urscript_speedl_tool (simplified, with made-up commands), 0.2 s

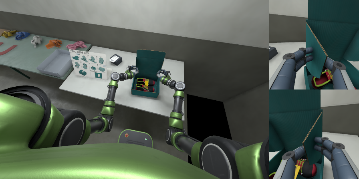R 241 633 557, -13 24 96, 99 0 13, 1, tips 0 -10 145, 12 9 146, -12 6 145. L 10 633 599, 47 24 85, 88 -1 -48, 1, tips 0 9 144, 12 -11 146, -12 -9 145. Base. Camera 1668, 0 87 50, 100 0 0

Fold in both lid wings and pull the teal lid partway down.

right: speedl(in_tool([-0.013, -0.003, -0.014, 0.02, 0.03, -0.03]), a=5)
right: rq_move(255)
right: set_thumb([0.000, 0.015, -0.005])
right: set_index([0.000, -0.009, -0.006])
right: set_middle([0.000, -0.006, -0.001])
left: speedl(in_tool([-0.015, 0.008, -0.013, 0.00, 0.00, 0.00]), a=5)
left: rq_move(255)
left: set_thumb([0.000, -0.019, -0.013])
left: set_index([0.000, 0.021, -0.012])
left: set_middle([0.000, 0.000, 0.000])
set_base([0.000, 0.000, 0.00])
